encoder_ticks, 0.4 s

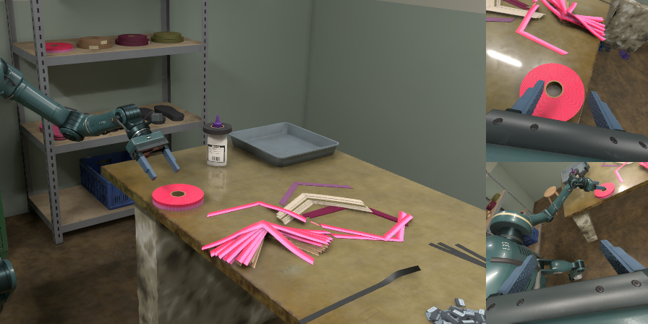R joints 82 35 -37 101 -55 89 -6, 375 -62 407, -20 81 -55, 96 5 -28, 110. L joints 10 47 15 91 -137 61 2, 541 554 86, 76 15 -63, 20 -98 1, 76. Torso joints 294. Camera 1896 -177 705, -75 56 -36, 59 81 3
2980,2452,1623,3196,1425,3066,1976,110,2164,2585,2219,3087,493,2742,2070,76,294

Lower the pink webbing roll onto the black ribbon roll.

2980,2452,1623,3195,1425,3066,1976,110,2189,2569,2184,3074,490,2727,2062,76,294
